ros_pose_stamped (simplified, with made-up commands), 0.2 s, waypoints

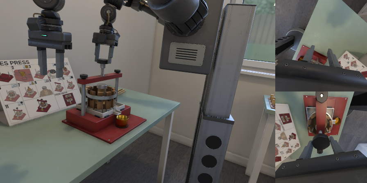R 418 28 1065, 1 17 -99, -100 3 0, 55. L 429 370 1055, 0 0 -100, 100 2 0, 44. Base. Camera 47 845 1174, 22 -94 -27, -96 -25 9
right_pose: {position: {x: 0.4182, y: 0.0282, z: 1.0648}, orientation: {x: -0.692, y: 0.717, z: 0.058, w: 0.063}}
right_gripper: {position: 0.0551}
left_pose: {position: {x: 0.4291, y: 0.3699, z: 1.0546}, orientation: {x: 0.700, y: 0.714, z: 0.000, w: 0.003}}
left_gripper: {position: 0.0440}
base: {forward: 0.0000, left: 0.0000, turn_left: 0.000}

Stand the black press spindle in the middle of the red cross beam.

right_pose: {position: {x: 0.4183, y: 0.0277, z: 1.0597}, orientation: {x: -0.692, y: 0.717, z: 0.059, w: 0.063}}
right_gripper: {position: 0.0453}
left_pose: {position: {x: 0.4289, y: 0.3697, z: 1.0548}, orientation: {x: 0.700, y: 0.714, z: -0.001, w: 0.002}}
